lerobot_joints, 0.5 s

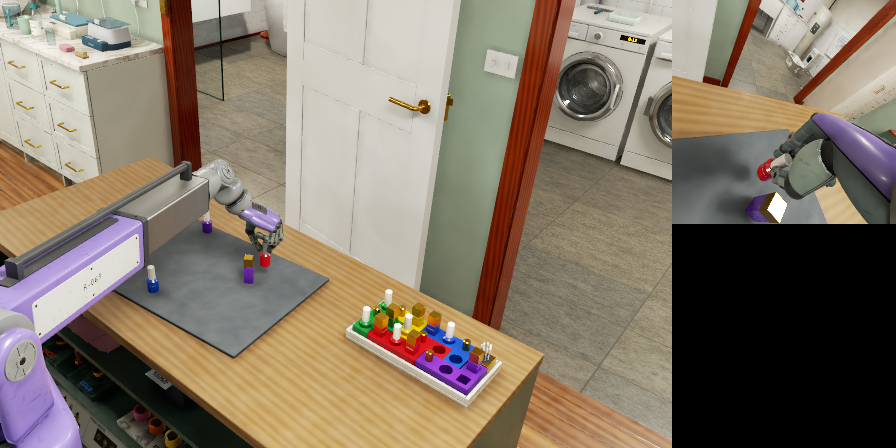R joints -33 83 221 -35 -68 72, 737 341 98, 0 0 -100, 87 -50 0, 8, tips 16 35 122, 23 59 122, 6 57 123, -8 29 71, -16 31 61. Torso joints 702. Base. Camera 9 -794 982, 55 66 -52, 78 -62 5
{"j1.pos": -33.2, "j2.pos": 83.2, "j3.pos": 220.7, "j4.pos": -34.9, "j5.pos": -68.4, "j6.pos": 72.0, "grip.pos": 9, "thumb_x.pos": 16.0, "thumb_y.pos": 35.0, "thumb_z.pos": 121.6, "index_x.pos": 23.4, "index_y.pos": 59.4, "index_z.pos": 122.3, "middle_x.pos": 5.7, "middle_y.pos": 57.4, "middle_z.pos": 122.7, "ring_x.pos": -8.0, "ring_y.pos": 29.1, "ring_z.pos": 70.6, "little_x.pos": -16.4, "little_y.pos": 30.9, "little_z.pos": 61.4, "t1.pos": 702.1, "forward.pos": 0.0, "left.pos": 0.0, "turn_left.pos": 0.0}

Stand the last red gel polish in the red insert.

{"j1.pos": -25.6, "j2.pos": 87.6, "j3.pos": 196.4, "j4.pos": -32.2, "j5.pos": -68.5, "j6.pos": 63.4, "grip.pos": 0, "thumb_x.pos": 16.0, "thumb_y.pos": 48.0, "thumb_z.pos": 116.6, "index_x.pos": 22.3, "index_y.pos": 55.2, "index_z.pos": 121.2, "middle_x.pos": 5.5, "middle_y.pos": 48.3, "middle_z.pos": 118.6, "ring_x.pos": -7.9, "ring_y.pos": 28.4, "ring_z.pos": 64.1, "little_x.pos": -16.6, "little_y.pos": 30.6, "little_z.pos": 57.1, "t1.pos": 702.1, "forward.pos": 0.0, "left.pos": -0.1, "turn_left.pos": 0.0}
